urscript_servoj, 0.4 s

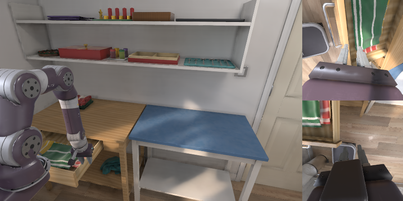R joints -4 21 65 94 -14 -15 2, 366 -154 865, 23 8 -97, 27 -96 -1, 31. L joints -6 32 62 103 0 -39 -98, 344 158 845, 39 -4 -92, 89 -23 39, 28. Torso joints 806. Base. Camera -208 -639 1537, 88 21 -42, 23 -97 1
servoj([-0.0703, 0.3744, 1.1298, 1.6399, -0.2486, -0.2531, 0.0420]) # right
rq_move(172) # right
servoj([-0.1104, 0.5525, 1.0761, 1.7978, 0.0018, -0.6878, -1.7059]) # left
rq_move(178) # left
set_torso([0.806])
set_base([0.000, 0.000, 0.0000])

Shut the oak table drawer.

servoj([-0.0698, 0.3711, 1.1131, 1.6596, -0.2493, -0.2528, 0.0423]) # right
servoj([-0.0302, 0.5686, 1.2251, 1.7784, -0.0077, -0.8808, -1.6341]) # left
set_torso([0.803])
set_base([0.000, 0.000, 0.0002])
